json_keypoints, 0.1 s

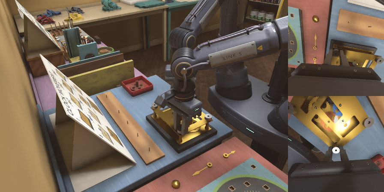R 388 -129 77, 0 0 -100, 78 -62 0, 23. L 501 28 79, 0 0 -100, 11 -99 0, 23. Base. Camera 835 442 553, -38 -74 -55, -87 48 -5
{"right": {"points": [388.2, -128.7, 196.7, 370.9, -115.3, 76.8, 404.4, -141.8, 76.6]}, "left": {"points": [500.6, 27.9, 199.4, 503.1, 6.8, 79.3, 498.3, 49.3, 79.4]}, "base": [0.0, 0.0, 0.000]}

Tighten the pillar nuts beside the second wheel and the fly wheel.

{"right": {"points": [388.3, -128.7, 197.1, 365.0, -110.7, 77.2, 410.3, -146.5, 76.9]}, "left": {"points": [500.7, 26.9, 199.6, 503.9, -1.8, 79.6, 497.6, 55.6, 79.6]}, "base": [-0.1, 0.0, 0.000]}
